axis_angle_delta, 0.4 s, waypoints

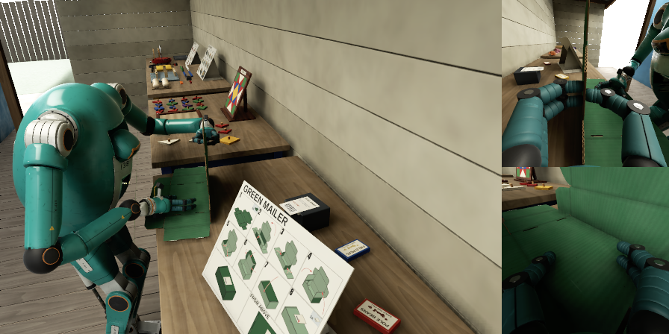R 326 4 799, 59 75 -29, 80 -59 9, 92, tips 0 -54 146, 12 54 146, -12 56 146. L 404 217 952, 9 -100 0, -100 -9 -1, 0, tips 0 6 128, 12 -9 130, -12 -8 130. Base. Camera 618 -1216 1500, -2 91 -42, 100 0 -3

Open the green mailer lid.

right position: 0.1 -0.2 -0.8; rotation: -0.99 0.10 -0.08 1.4; gripper: 9.1; thumb: 0.0 -0.1 0.0; index: 0.0 0.0 0.0; middle: 0.0 -0.3 0.1
left position: 3.7 0.4 -0.3; rotation: -0.10 0.99 0.07 13.7; thumb: 0.0 -1.5 -1.3; index: 0.0 1.2 -0.7; middle: 0.0 1.2 -0.6
base: 0.0 0.0 0.0
